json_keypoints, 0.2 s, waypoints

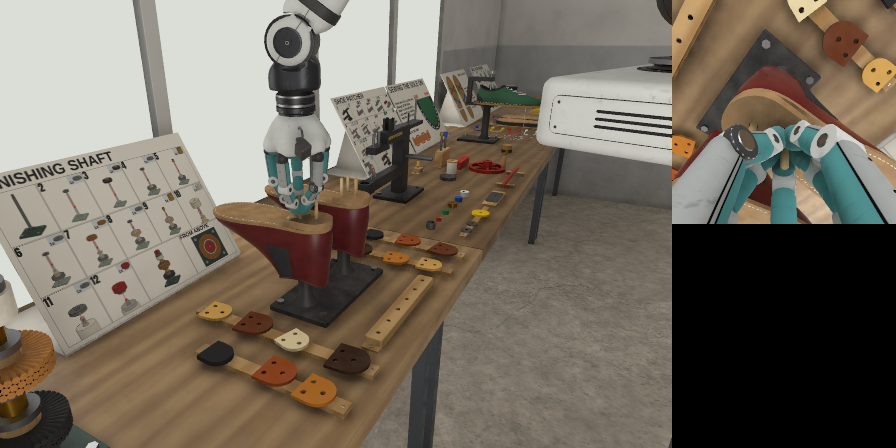R 491 329 204, 3 -3 -100, 100 7 3, 2, tips 0 -8 147, 9 -2 147, 5 8 147, -6 8 150, -8 -3 148. Camera -109 771 464, 70 -61 -37, -66 -75 -1
{"arm": {"points": [486.8, 332.5, 323.9, 479.4, 328.1, 203.7, 501.8, 329.6, 204.4], "thumb": [0.0, -8.2, 147.0], "index": [8.6, -2.4, 146.9], "middle": [5.5, 8.2, 147.5], "ring": [-5.8, 7.6, 149.7], "little": [-8.4, -2.6, 147.9]}}

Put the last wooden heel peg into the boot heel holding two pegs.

{"arm": {"points": [486.7, 332.4, 323.8, 480.5, 328.0, 203.6, 500.4, 329.4, 204.2], "thumb": [0.0, -6.2, 146.0], "index": [6.6, -2.4, 145.9], "middle": [3.4, 6.3, 146.5], "ring": [-2.8, 4.6, 147.7], "little": [-6.4, -1.6, 146.9]}}
